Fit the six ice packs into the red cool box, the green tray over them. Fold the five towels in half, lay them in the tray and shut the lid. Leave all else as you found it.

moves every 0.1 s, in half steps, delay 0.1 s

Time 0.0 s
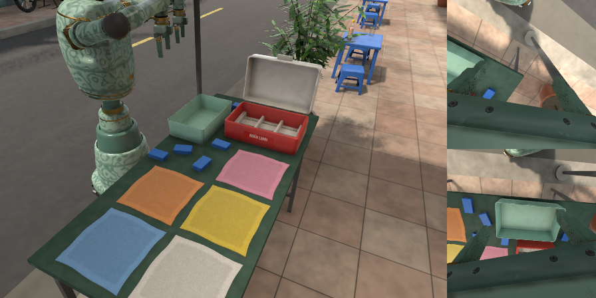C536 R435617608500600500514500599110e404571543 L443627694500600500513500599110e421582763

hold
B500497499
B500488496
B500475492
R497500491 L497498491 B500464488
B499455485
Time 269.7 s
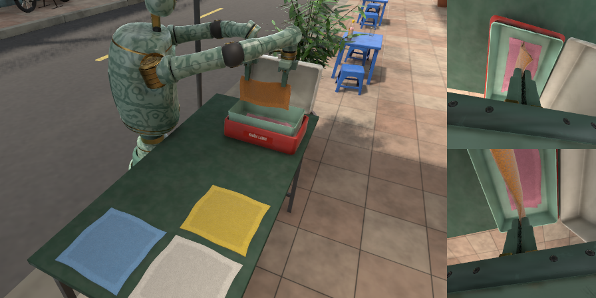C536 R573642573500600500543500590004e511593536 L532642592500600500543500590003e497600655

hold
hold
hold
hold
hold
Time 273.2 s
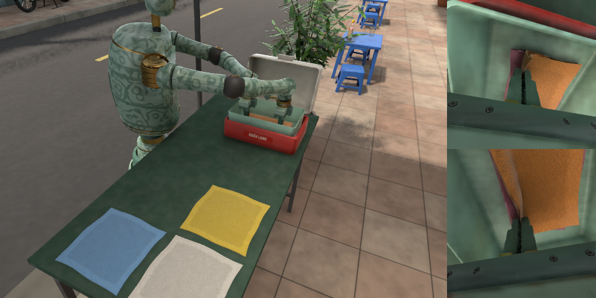C536 R573693564501600503543497590004e512621526 L533693585501600503543497590003e495631645

R494506494 L496508493
L497502497497500500500
hold
hold
hold
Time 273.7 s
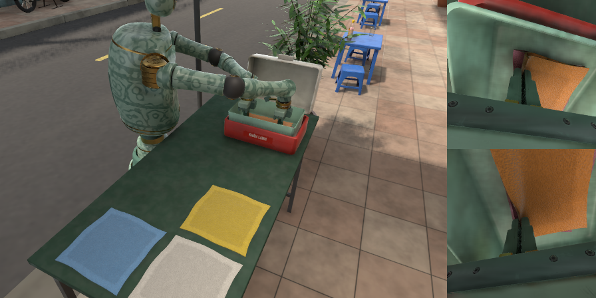C536 R572695563500600500543500590004e512622527 L532695583500600500543500590003e495633645

hold
R500500500500500500521 L500498500500500500521
hold
hold
R497498500 L497500500
hold
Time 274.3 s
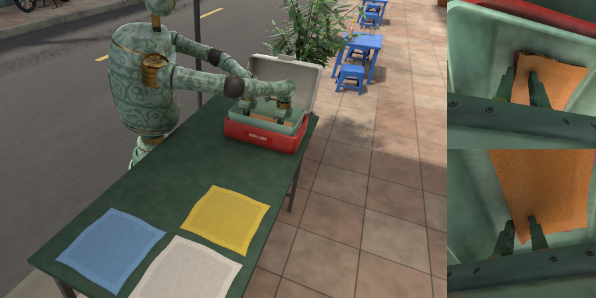C536 R573695563500600501543500590025e512622527 L533695583500600500543500590024e495633645

hold
hold
R500484500 L501484501
R500468503 L500468503
R500452506 L500452506
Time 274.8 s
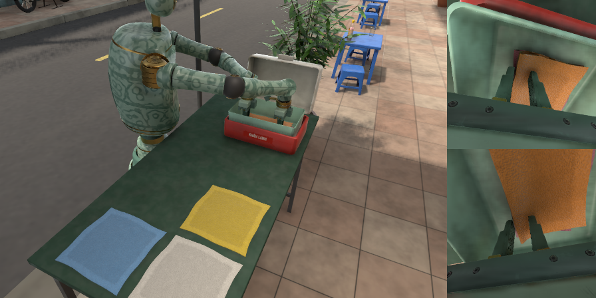C536 R573693563500600500543499590025e512621527 L533693583500600500543500590024e495633646

R497444506 L498442507
R498432507 L498432507
R494428508 L496428507
R494430508 L494430508
R494434508 L495434510
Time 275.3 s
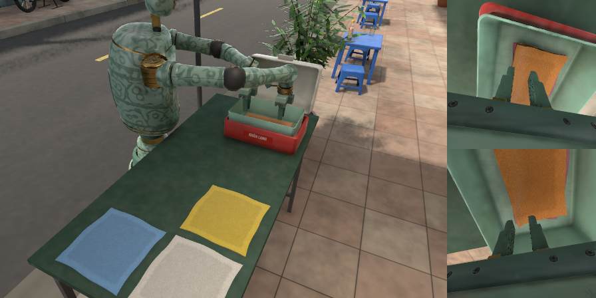C536 R572677565500600501543499590025e512612526 L532677585500600500543500590024e497624649

R496442507 L496444507
R497452506 L497452506
R497460506 L497460506
R496468504 L497468506
R497482503 L497482503
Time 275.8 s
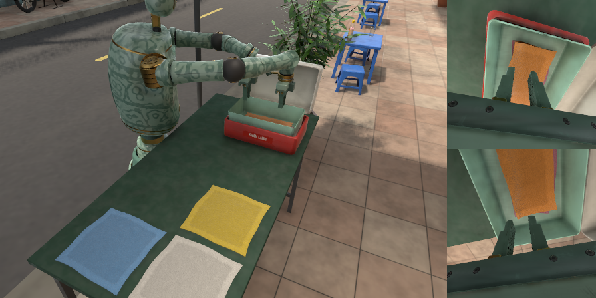C536 R572663566500600501543499590025e512604526 L532663587500600500543500590024e498615651

hold
R500498500 L500498500
hold
hold
hold
B499498498
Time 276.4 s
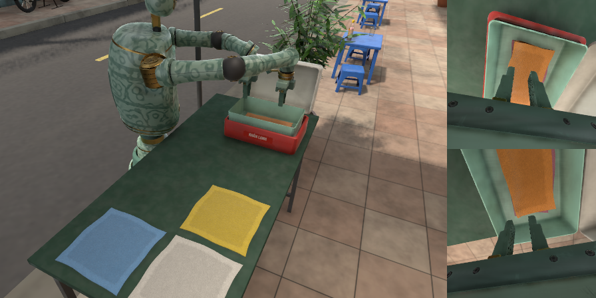C536 R572662567500600501543499590025e511603526 L532662587500600500543500590024e498613652

B496493493
B492484486
R497498494500500500500 B487476478
L496498493 B483470471
B480465466
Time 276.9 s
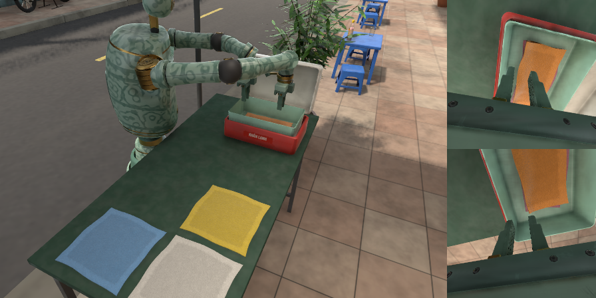C536 R568662554500600500547500588025e506602516 L529662577500600500547500589024e498613642

B478461463
B477458461
B477458460
B478460461
B479464465
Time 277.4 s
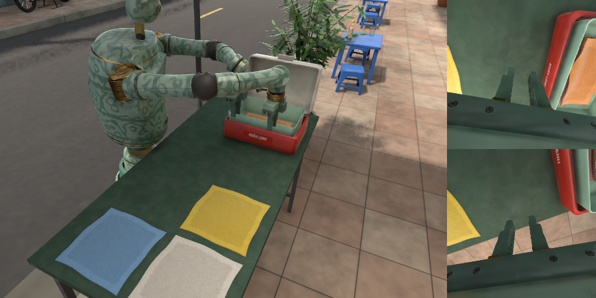C536 R551662511500600501559500581025e485602482 L515662538500600500558500581024e493613608

B482468470
B486474476
B491482482
B495490490
B498494495
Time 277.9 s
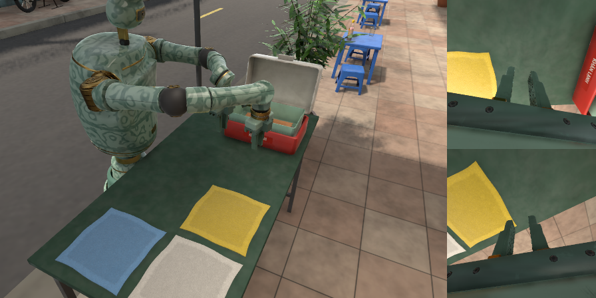C536 R534662480500600501567499575025e465603458 L501662511500600500566500575024e487613582

B499490493
B499481484
B498470475
B496460467
B495453462
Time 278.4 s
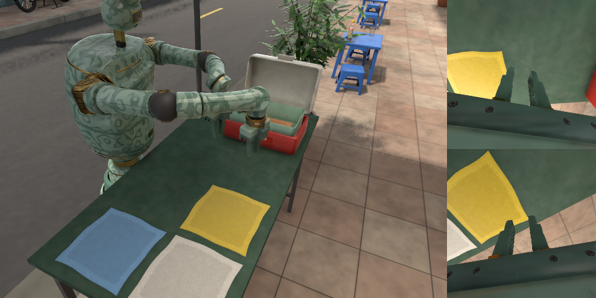C536 R528662465500600500570500571025e458602447 L497662498500600500570500571024e486613569

B495450460
B495449458
B495450459
B495454462
B496459467
